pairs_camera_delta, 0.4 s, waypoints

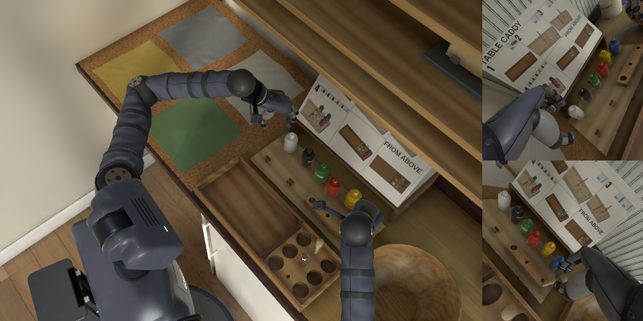R 301 169 1262, 0 50 87, 56 -72 41, 11, tips 15 33 124, 24 57 125, 6 61 125, -11 42 56, -22 42 51. L 107 -107 1391, 0 50 86, -98 17 -9, 55, tips 15 -12 124, 21 -81 125, 4 -81 125, -13 -82 122, -27 -84 109. Base. Camera 1332, 0 -50 -87

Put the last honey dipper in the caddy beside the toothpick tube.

R: position x=-38 y=+39 z=-33 rotation rx=-0.1 ry=-0.1 rz=+0.0 grip=-11 thumb thumb_x=+1 thumb_y=+13 thumb_z=-4 index index_x=-2 index_y=-6 index_z=-2 middle middle_x=+0 middle_y=-7 middle_z=-3 ring ring_x=+0 ring_y=+1 ring_z=-1 little little_x=+1 little_y=-1 little_z=+1 | L: position x=+0 y=+0 z=+0 grip=+1 thumb thumb_x=+0 thumb_y=+0 thumb_z=+0 index index_x=+0 index_y=+0 index_z=+0 middle middle_x=+0 middle_y=+0 middle_z=+0 ring ring_x=+0 ring_y=+1 ring_z=+0 little little_x=+0 little_y=+1 little_z=+0
